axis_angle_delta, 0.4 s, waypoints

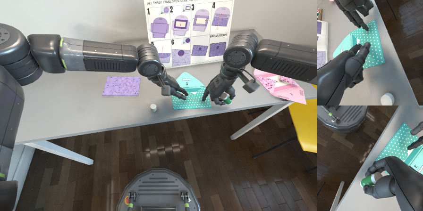R 451 -281 62, 5 -69 -72, -4 72 -69, 16, tips 15 36 125, 24 68 125, 5 68 124, -19 139 104, -36 119 90. L 467 -31 30, -9 21 -97, -38 90 22, 0, tips 56 -104 74, 27 -143 97, 5 -40 64, -10 -37 59, -29 -36 55. Base. Head 0 49. Camera 148 -2 493, 53 0 -85, 0 -100 0

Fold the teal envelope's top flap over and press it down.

right position: -0.3 0.1 -0.3; rotation: 0.04 0.89 -0.45 0.3; gripper: 0.1; thumb: 0.2 2.0 -0.7; index: -0.2 -1.0 -0.4; middle: 0.0 -0.9 -0.3; ring: 0.0 0.0 0.0; little: 0.0 0.0 0.0
left position: 8.2 1.0 0.7; rotation: 0.02 0.05 -1.00 3.8; gripper: 0.0; thumb: 0.1 0.1 0.0; index: 0.0 0.0 0.0; middle: 0.0 0.0 0.0; ring: 0.0 0.1 0.0; little: 0.0 0.0 0.0
base: 0.0 0.0 0.0
